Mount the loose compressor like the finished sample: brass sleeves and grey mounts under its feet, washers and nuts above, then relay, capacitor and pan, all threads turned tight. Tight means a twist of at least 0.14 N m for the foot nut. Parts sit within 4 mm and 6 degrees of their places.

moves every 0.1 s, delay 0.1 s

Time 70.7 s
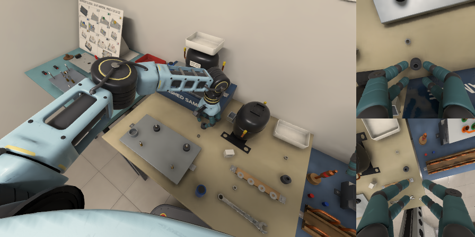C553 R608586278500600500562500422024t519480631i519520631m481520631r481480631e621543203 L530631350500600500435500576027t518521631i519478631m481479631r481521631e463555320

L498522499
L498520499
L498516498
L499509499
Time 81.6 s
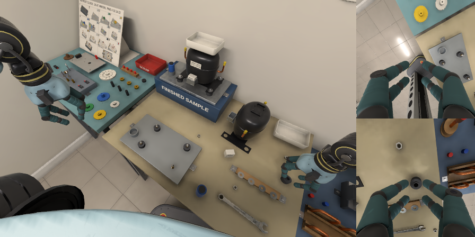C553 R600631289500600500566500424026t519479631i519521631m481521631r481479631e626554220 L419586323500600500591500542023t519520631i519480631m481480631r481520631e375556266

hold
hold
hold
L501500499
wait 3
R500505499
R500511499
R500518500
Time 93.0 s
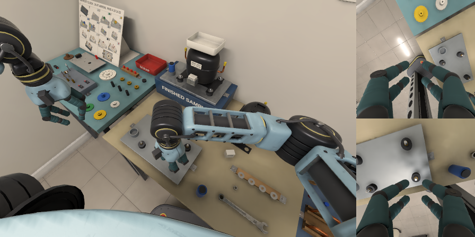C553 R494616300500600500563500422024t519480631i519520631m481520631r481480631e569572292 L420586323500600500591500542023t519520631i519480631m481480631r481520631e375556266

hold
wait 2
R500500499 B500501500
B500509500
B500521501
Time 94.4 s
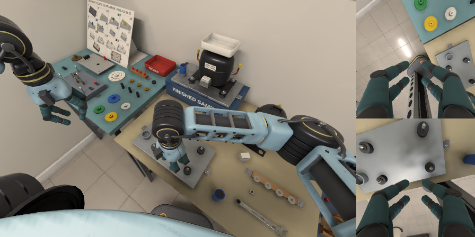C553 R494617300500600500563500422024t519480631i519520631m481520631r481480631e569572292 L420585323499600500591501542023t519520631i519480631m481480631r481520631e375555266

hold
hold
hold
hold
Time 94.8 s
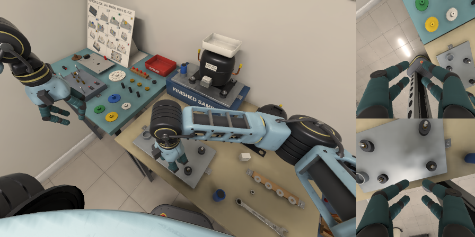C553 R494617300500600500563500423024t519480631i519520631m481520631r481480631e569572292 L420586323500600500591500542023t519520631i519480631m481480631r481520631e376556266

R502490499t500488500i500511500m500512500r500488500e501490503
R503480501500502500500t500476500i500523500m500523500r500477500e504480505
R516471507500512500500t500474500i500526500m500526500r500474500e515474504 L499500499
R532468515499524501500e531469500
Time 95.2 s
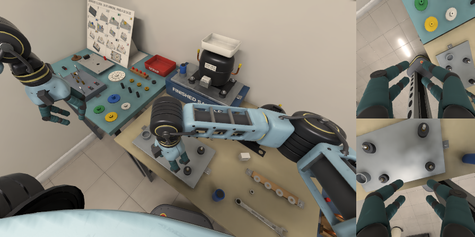C553 R494613300500600500562500422054t519464632i519534631m481534632r481466632e569569292 L420586323500600500591500542023t519520631i519480631m481480631r481520631e375556266

R548473523499536502500t500493499e545476493
R558481528499543502500e552485486
R563488530499547502500r500499500
R565491531499549502500
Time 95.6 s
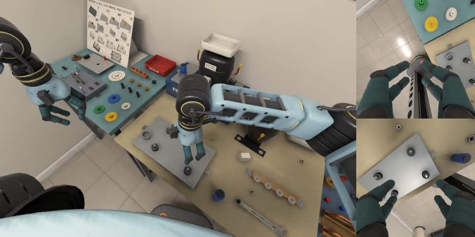C553 R509605307498600500529500404079t519452631i519548631m481548631r481452631e581561291 L420586323500600500591500542023t519520631i519480631m481480631r481520631e375556266

R565492531500549502500
R565493531500549502500
R566493531501549502500
R566493532501549502500
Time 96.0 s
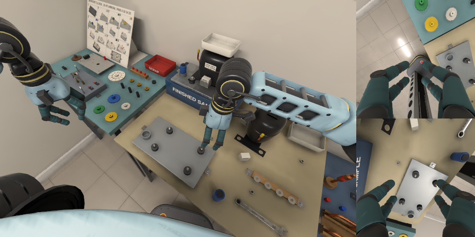C553 R529603318495600501475499403080t519452631i519548631m481548631r481452631e597561283 L419586323500600500591500542023t519520631i519480631m481480631r481520631e375556266

R566493532501549501500
R566493532501549501500
R566493531502550501500
R566493531502550501500
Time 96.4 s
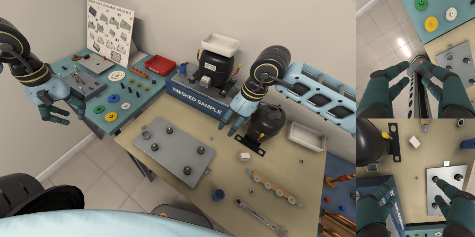C553 R547601327494600504434499425080t519452631i519548631m481548631r481452631e606560275 L419586323500600500591500542023t519520631i519480631m481480631r481520631e375556266

R565493531503549500500
R565493532503549500500
R565493532503549500500
R565493532503549500500
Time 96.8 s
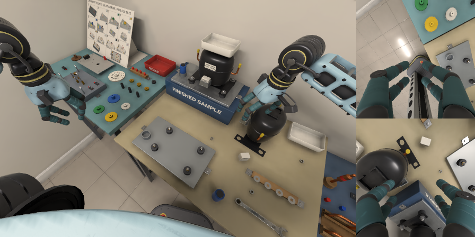C553 R568599337496600508404499471080t519452631i519548631m481548631r481452631e611558270 L419586323500600500591500542023t519520631i519480631m481480631r481520631e375556266

R565493532503549499500
R565493532503549499500
R564493532503550498500
R560496530502548498500
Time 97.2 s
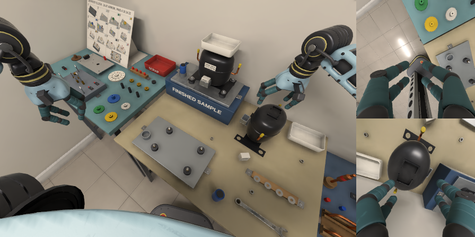C553 R591597349502599511405499531080t519452631i519548631m481548631r481452631e611557270 L419586323500600500591500542023t519520631i519480631m481480631r481520631e375556266

R546505523502536498500
R530513514502523498500
R515513507
R506509502
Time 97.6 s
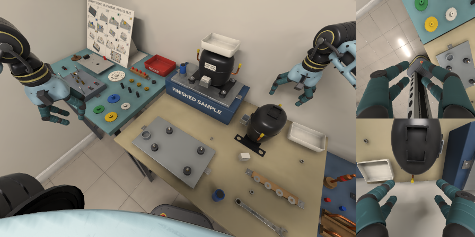C553 R606599356508599510424499565080t519452631i519548631m481548631r481452631e607555274 L419586323500600500591500542023t519520631i519480631m481480631r481520631e375556265

hold
hold
hold
hold
R499509498500500500500
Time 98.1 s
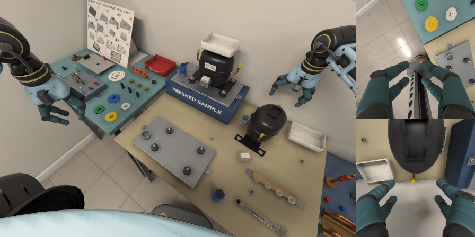C553 R606600356509599511425500566080t519452631i519548631m481548631r481452631e607556275 L419586323500600500591500542023t519520631i519480631m481480631r481520631e375556265

R498519497500501500500
R498530497
R498538497
R498540497
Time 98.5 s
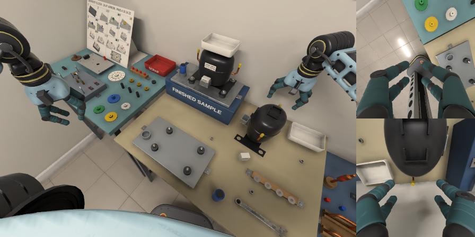C553 R606604356509599511425500567080t519452631i519548631m481548631r481452631e607558274 L419586323500600500591500542023t519520631i519480631m481480631r481520631e375556265

R497539495
R494527492
R491515489
R489506486
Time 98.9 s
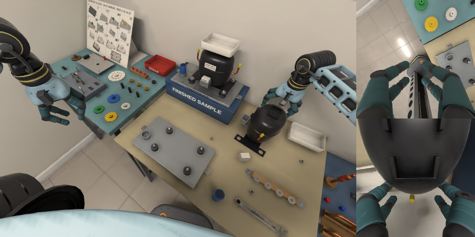C553 R605617355509599510426500567080t519452631i519548631m481548631r481452631e607563273 L419586323500600500591500542023t519520631i519480631m481480631r481520631e375556265

R488502485
R488500484
R486500483
R485499482t501504501i500494501
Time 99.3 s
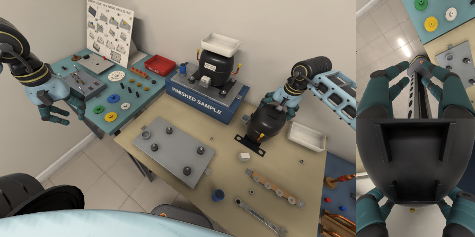C553 R602619351509599511426500567088t518449630i519553630m481548631r481452631e609564269 L419586323500600500591500542023t519520631i519480631m481480631r481520631e374556265

R484499482t501506501i500491502m500496500r500504500
R484499482t501511501i500483502m500490500r500509500
R483499482
R485499484
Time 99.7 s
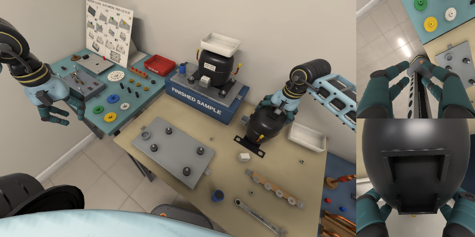C553 R598619347509599511426499567098t517445630i519559629m481545631r481455631e611564266 L419586322500600499591500542023t519520631i519480631m481480631r481520631e374556264

hold
Rt501510502i500485503m500501501r500500501
Rt501509501i500486502m500503500r500497500
Rt501508501i500488502m500505500r500496500
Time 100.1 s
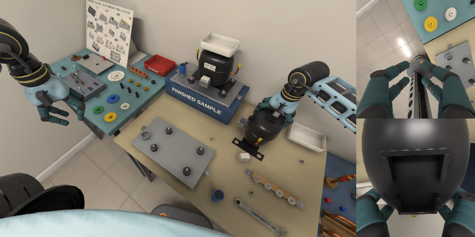C553 R596619345509599511426500567097t517445630i519559629m481539631r481460631e612565264 L419586322500600500591500542023t519520631i519480631m481480631r481520631e374556264

Rt501509502i500487503m500503500r500498500
R498499498t501511502i500483503m500498500r500502500
R501499502m500496500r500504500
R506499507t501512501
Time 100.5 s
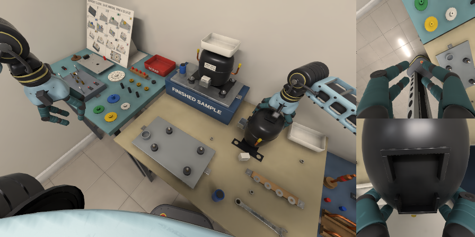C553 R596619344509599511426500567098t517445630i519559629m481542632r481458632e612565265 L419586322500600500591500542023t519520631i519480631m481480631r481520631e374556265

R511498513
R515495517
R512484514t500507501i500489501m500502500r500498500
R508470508t500506500i500492500m500500499r500499500e497485509
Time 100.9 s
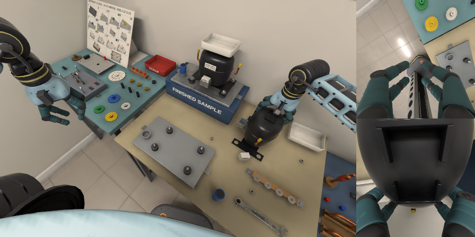C553 R599618348509599510426500567084t518451631i519551631m481539631r481461632e611564268 L419586323500600500591500542023t519520631i519480631m481480631r481520631e375556266

R504457502t500501500i500497500m500505500r500495500
R501452499t500497500i500503500m500509500r500491500
R500458499m500508500
R500472499
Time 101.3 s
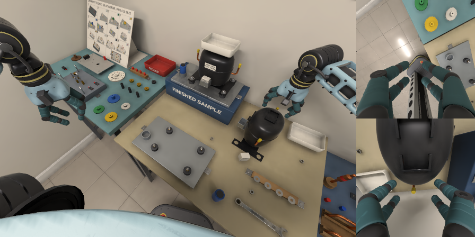C553 R601608350509599511426499567073t518455631i519544632m481543631r481457632e611560270 L419586323500600500591500542023t519520631i519480631m481480631r481520631e375556265

hold
hold
hold
hold
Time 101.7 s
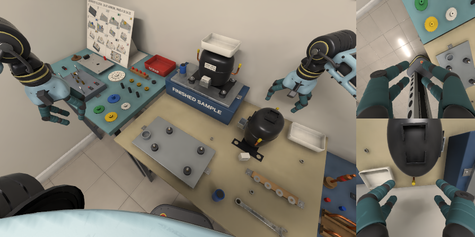C553 R601601350509599511426500567079t518452631i519547632m481548631r481452632e611557270 L419586323500600500591500542023t519520631i519480631m481480631r481520631e375556265

R500490499t500491500i500509500m500509500r500492500 L500495499t500509500i500491500m500492500r500508500
R500480499t500484500i500516500m500515500r500485500 L500491499t500520500i500479500m500480500r500520500
R500472499m500514500 L500488499t500530500i500469500m500470500r500531500
R500470498i500508499r500492499 L500487499t500532500i500464500m500465500r500535500
